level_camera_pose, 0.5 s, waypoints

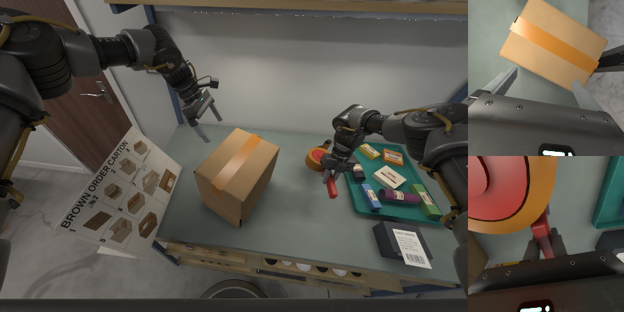R 398 644 413, -8 95 -30, 99 4 -13, 22. L -72 411 482, 45 88 -14, -31 0 -95, 109. Base. Head 0 49. Camera 1593, 0 76 65, 100 0 0
R599661353492595470599504487022 L482603371545588486469500405109 B500500500 E500500

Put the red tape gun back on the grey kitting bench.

R599666353498595470600499491000 L482603370545588485469500405109
